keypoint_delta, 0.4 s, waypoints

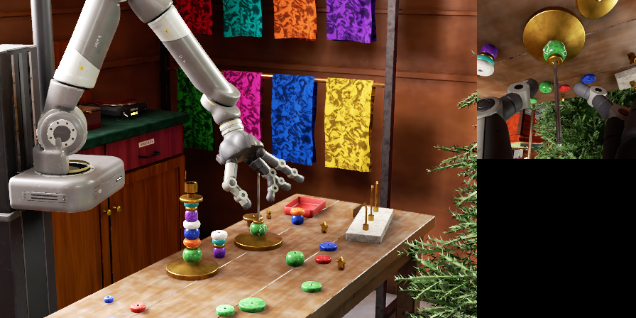R 47 547 1894, 34 87 -37, 80 -7 59, 52, tips 0 -39 176, 30 122 159, 0 37 178, -30 125 157. Camera 669, 0 23 97, 100 0 0

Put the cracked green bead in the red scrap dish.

R499564500505499504497499499t500501500i500502498m500498499r500499501
